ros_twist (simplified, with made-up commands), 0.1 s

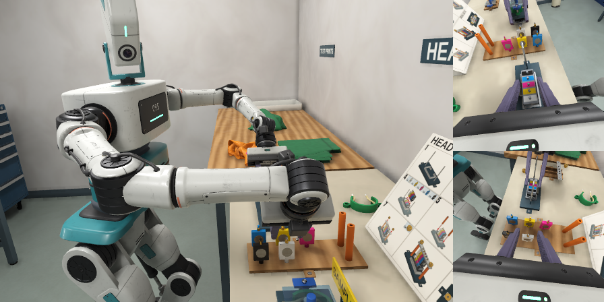R 543 -264 92, -12 65 -75, 98 18 0, 48. L 495 -18 56, 12 -70 -70, -99 -17 0, 47. Base. Camera 544 -896 489, -19 93 -30, 98 18 -6

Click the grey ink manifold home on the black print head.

right_twist: {linear: {x: -0.002, y: 0.000, z: -0.119}, angular: {x: 0.00, y: 0.00, z: 0.00}}
right_gripper: {position: 0.048}
left_twist: {linear: {x: 0.000, y: 0.000, z: 0.000}, angular: {x: 0.00, y: 0.00, z: 0.00}}
left_gripper: {position: 0.047}
cmd_vel: {linear: {x: 0.000, y: 0.000}, angular: {z: 0.00}}
